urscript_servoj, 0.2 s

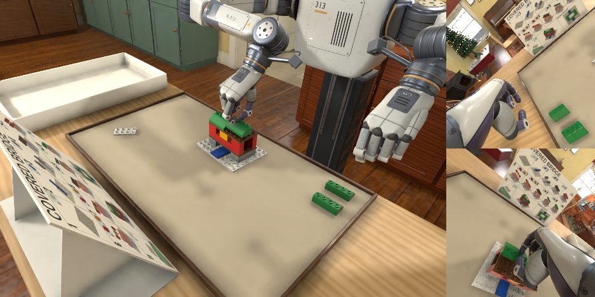R joints 91 19 -94 108 53 -90 98, 530 3 117, 0 1 -100, 99 -13 -1, 0, tips 17 35 106, 19 55 108, 6 45 63, -10 43 56, -22 42 51. L joints 82 75 -72 118 69 -71 41, 524 327 181, 0 0 -100, -100 7 0, 8, tips 18 -31 107, 18 -64 108, 6 -44 74, -10 -40 66, -22 -39 60. Torso joints 651. Base. Camera 1034 448 519, -58 -57 -59, -71 70 3
servoj([1.5885, 0.3356, -1.6478, 1.8814, 0.9281, -1.5718, 1.7033]) # right
rq_move(255) # right
set_thumb([0.017, 0.035, 0.106]) # right
set_index([0.019, 0.055, 0.108]) # right
set_middle([0.006, 0.045, 0.063]) # right
set_ring([-0.010, 0.043, 0.056]) # right
set_little([-0.022, 0.042, 0.051]) # right
servoj([1.4272, 1.3094, -1.2626, 2.0589, 1.2076, -1.2364, 0.7124]) # left
rq_move(234) # left
set_thumb([0.018, -0.031, 0.107]) # left
set_index([0.018, -0.064, 0.108]) # left
set_middle([0.006, -0.044, 0.074]) # left
set_ring([-0.010, -0.040, 0.066]) # left
set_little([-0.022, -0.039, 0.060]) # left
set_torso([0.651])
set_base([0.000, 0.000, 0.0000])

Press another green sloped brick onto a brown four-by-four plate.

servoj([1.5743, 0.3405, -1.6583, 1.8844, 0.9089, -1.5630, 1.7083]) # right
set_thumb([0.018, 0.040, 0.104]) # right
set_index([0.020, 0.051, 0.106]) # right
set_ring([-0.011, 0.043, 0.056]) # right
set_little([-0.021, 0.041, 0.051]) # right
rq_move(235) # left
set_thumb([0.018, -0.031, 0.106]) # left
set_little([-0.021, -0.039, 0.060]) # left
set_base([0.000, 0.000, 0.0001])
